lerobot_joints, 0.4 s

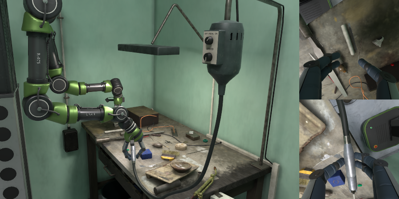R joints -8 -14 95 -17 -44 -143, 433 -180 71, 3 10 -99, -95 31 0, 18, tips 0 -17 144, 12 18 146, -12 19 146. L joints 5 1 89 -36 -71 -113, 492 320 115, -1 0 -100, 41 91 0, 44, tips 0 31 145, 12 -30 147, -12 -30 147. Torso joints 762. Base. Camera 83 -1252 645, 36 90 -25, 93 -37 1
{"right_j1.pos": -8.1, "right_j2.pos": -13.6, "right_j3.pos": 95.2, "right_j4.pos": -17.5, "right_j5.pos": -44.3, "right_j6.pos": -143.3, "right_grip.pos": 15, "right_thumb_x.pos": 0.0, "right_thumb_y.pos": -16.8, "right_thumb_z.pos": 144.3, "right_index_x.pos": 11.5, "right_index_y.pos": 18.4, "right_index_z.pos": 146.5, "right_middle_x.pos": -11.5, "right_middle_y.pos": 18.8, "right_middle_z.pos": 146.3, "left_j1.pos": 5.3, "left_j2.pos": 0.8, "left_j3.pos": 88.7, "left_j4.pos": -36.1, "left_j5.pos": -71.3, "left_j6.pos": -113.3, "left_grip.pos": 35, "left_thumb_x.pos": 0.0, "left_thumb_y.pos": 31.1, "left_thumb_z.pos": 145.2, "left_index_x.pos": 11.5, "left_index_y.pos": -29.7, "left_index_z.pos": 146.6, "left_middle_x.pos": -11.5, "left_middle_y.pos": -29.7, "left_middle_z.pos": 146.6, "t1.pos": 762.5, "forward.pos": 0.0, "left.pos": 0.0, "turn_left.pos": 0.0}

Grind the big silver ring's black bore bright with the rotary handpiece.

{"right_j1.pos": 3.9, "right_j2.pos": -15.1, "right_j3.pos": 98.9, "right_j4.pos": -3.1, "right_j5.pos": -42.2, "right_j6.pos": -157.2, "right_grip.pos": 3, "right_thumb_x.pos": 0.0, "right_thumb_y.pos": 13.4, "right_thumb_z.pos": 127.4, "right_index_x.pos": 11.5, "right_index_y.pos": -7.5, "right_index_z.pos": 134.5, "right_middle_x.pos": -11.5, "right_middle_y.pos": -7.0, "right_middle_z.pos": 134.5, "left_j1.pos": 17.5, "left_j2.pos": 4.6, "left_j3.pos": 78.2, "left_j4.pos": -29.1, "left_j5.pos": -52.7, "left_j6.pos": -131.1, "left_grip.pos": 35, "left_thumb_x.pos": 0.0, "left_thumb_y.pos": 31.5, "left_thumb_z.pos": 145.2, "left_index_x.pos": 11.5, "left_index_y.pos": -30.0, "left_index_z.pos": 146.6, "left_middle_x.pos": -11.5, "left_middle_y.pos": -30.0, "left_middle_z.pos": 146.6, "t1.pos": 762.6, "forward.pos": 0.0, "left.pos": 0.1, "turn_left.pos": 0.0}
